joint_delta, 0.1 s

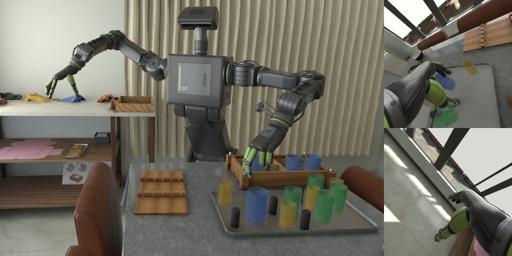R joints 31 120 -37 119 77 -55 63, 355 -524 1008, 0 0 -100, 78 -63 0, 96, tips 15 -12 123, 21 106 124, 4 106 125, -13 107 122, -28 104 102. L joints 83 68 -91 82 102 -48 -22, 544 392 884, -1 -1 -100, -87 49 0, 71, tips 15 -4 124, 24 -90 125, 6 -89 125, -10 -40 66, -21 -39 59. Torso joints 375. Base. Camera 1437 520 1219, -91 -35 -24, -37 93 4

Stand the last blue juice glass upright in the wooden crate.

R501502504499506498496500t500500500 L502412507346548477418501t500500500i500499500m500499500r500500500l501501500 T497 B500500500
